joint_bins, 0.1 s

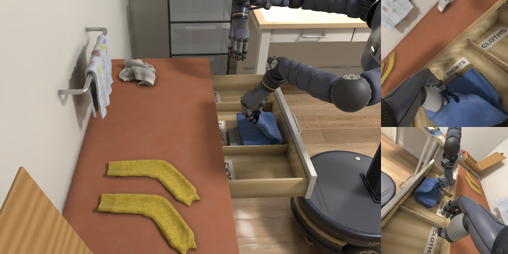R joints 77 45 -67 83 107 -77 -50, 567 -180 858, 0 0 -100, 9 100 0, 30, tips 15 24 124, 21 69 125, 4 70 125, -13 70 122, -28 71 109. L joints 91 27 -106 101 59 -68 82, 543 63 739, -17 0 -99, -99 1 17, 1, tips 15 -33 124, 22 -49 125, 4 -48 126, -13 -47 121, -27 -49 109. Torso joints 537. Base. Camera 791 1120 1550, -1 -77 -63, -100 1 0

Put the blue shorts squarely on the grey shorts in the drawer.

128 128 128 128 128 128 128 81 128 128 128 128 128 128 128 128 128 128 128 128 128 128 128 126 127 128 123 130 130 124 0 128 128 128 128 128 128 128 128 128 128 128 128 128 128 128 128 128 128 128
